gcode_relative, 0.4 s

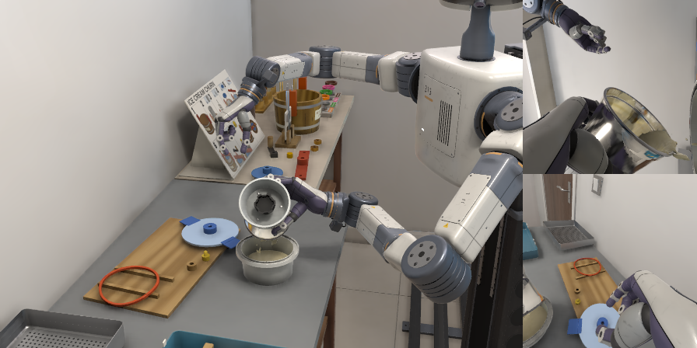R 563 -234 251, 2 38 -93, 99 9 6, 17, tips 15 24 124, 15 69 125, 6 43 74, -10 40 66, -22 39 60. L 542 -14 181, 95 23 -19, -30 74 -61, 87, tips 21 8 124, 19 -95 125, 4 -93 126, -13 -97 122, -28 -93 108. Base. Camera 843 1175 799, -22 -89 -40, -97 25 -3

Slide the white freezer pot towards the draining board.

T1 G91 G1 X0.0 Y0.0 Z0.0 A0.0 B0.0 C0.0 S16.6
T2 G91 G1 X-0.5 Y0.1 Z0.2 A0.5 B0.0 C0.0 S72.1
